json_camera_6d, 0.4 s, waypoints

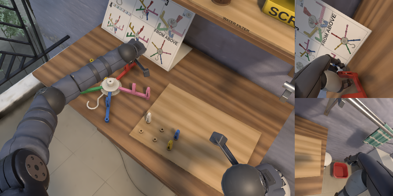R 249 216 680, -4 55 83, 91 -31 26, 96, tips 15 -12 123, 21 106 124, 4 106 125, -13 107 122, -28 104 102. L -62 -174 1207, -33 22 92, -64 66 -39, 7, tips 22 -35 126, 22 -76 127, 5 -37 72, -10 -40 66, -21 -39 60. Camera 957, 4 -56 -83
{"right": {"position": [0.249, 0.216, 0.680], "rotation": [-0.402, -0.772, 0.493, 0.915, -0.313, 0.255], "gripper": 0.096, "thumb": [0.015, -0.012, 0.123], "index": [0.021, 0.106, 0.124], "middle": [0.004, 0.106, 0.125], "ring": [-0.013, 0.107, 0.122], "little": [-0.028, 0.104, 0.102]}, "left": {"position": [-0.062, -0.174, 1.207], "rotation": [0.693, 0.717, 0.073, -0.644, 0.661, -0.386], "gripper": 0.007, "thumb": [0.022, -0.035, 0.126], "index": [0.022, -0.076, 0.127], "middle": [0.005, -0.037, 0.072], "ring": [-0.010, -0.040, 0.066], "little": [-0.021, -0.039, 0.060]}}

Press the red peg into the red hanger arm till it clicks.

{"right": {"position": [0.249, 0.215, 0.682], "rotation": [-0.393, -0.773, 0.497, 0.918, -0.305, 0.251], "gripper": 0.096, "thumb": [0.015, -0.012, 0.123], "index": [0.021, 0.106, 0.124], "middle": [0.004, 0.106, 0.125], "ring": [-0.013, 0.107, 0.122], "little": [-0.028, 0.104, 0.102]}, "left": {"position": [-0.052, -0.186, 1.159], "rotation": [0.695, 0.716, 0.069, -0.639, 0.658, -0.399], "gripper": 0.007, "thumb": [0.021, -0.036, 0.125], "index": [0.022, -0.078, 0.127], "middle": [0.005, -0.037, 0.072], "ring": [-0.010, -0.039, 0.066], "little": [-0.021, -0.039, 0.060]}}
